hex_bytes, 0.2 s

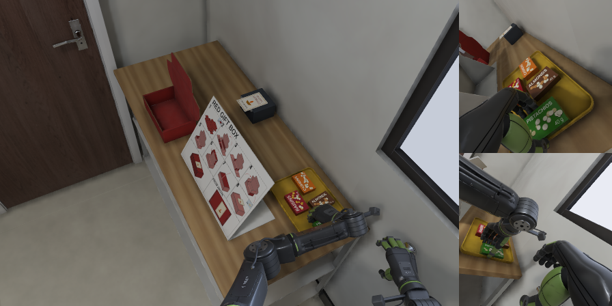R 478 1037 417, 0 88 48, 1 -48 88, 66, tips 15 6 124, 21 87 125, 4 87 125, -12 88 121, -27 90 109. L 362 1162 584, 1 100 -4, 41 -4 -91, 52, tips 15 -13 124, 21 -80 126, 4 -80 125, -13 -78 121, -27 -78 109. Base. Camera 1188, 2 79 61, 100 -3 0

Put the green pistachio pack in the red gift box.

8008008008008008005038008008008008008008008008008008008008008008007FD7F17A28008008009CA800800800800800800800800800800800800800800800800800800
